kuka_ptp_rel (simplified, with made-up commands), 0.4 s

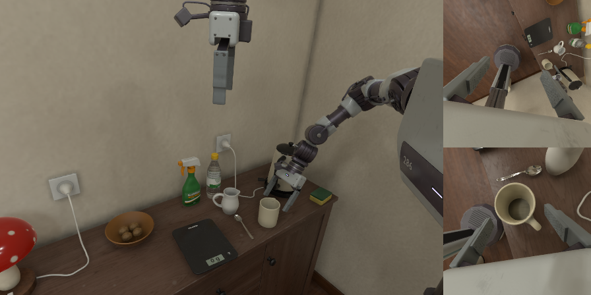R joints -30 77 -19 100 -19 2 -133, 322 -437 100, 40 32 -86, 64 -77 0, 104. L joints 150 -16 -147 73 -16 74 -159, 510 -66 620, 0 0 -100, 0 -100 0, 104. Torso joints 921. Camera 443 465 754, 11 -89 -44, -99 -14 5

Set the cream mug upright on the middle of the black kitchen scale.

R: PTP_REL {A1 9.43, A2 -7.80, A3 -4.12, A4 -6.34, A5 -5.34, A6 -1.61, A7 -5.57}
L: PTP_REL {A1 0.08, A2 0.05, A3 0.04, A4 0.14, A5 -0.01, A6 -0.07, A7 0.03}
